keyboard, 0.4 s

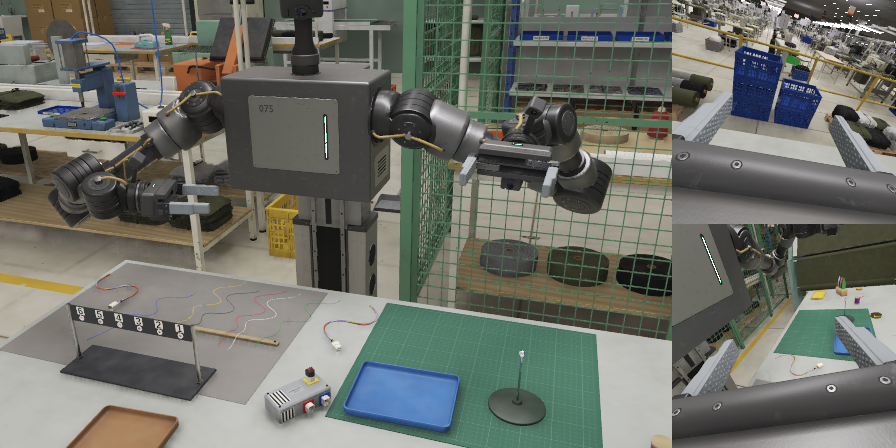R -268 424 1169, 100 7 3, 3 -5 -100, 110. L 245 305 881, -40 7 -92, -92 -4 39, 110. Base. Camera 1537, -1 38 92, 100 3 0

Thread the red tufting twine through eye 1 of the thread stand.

R> d1 s1 L> d1 w1 B 13 -1 -9.8
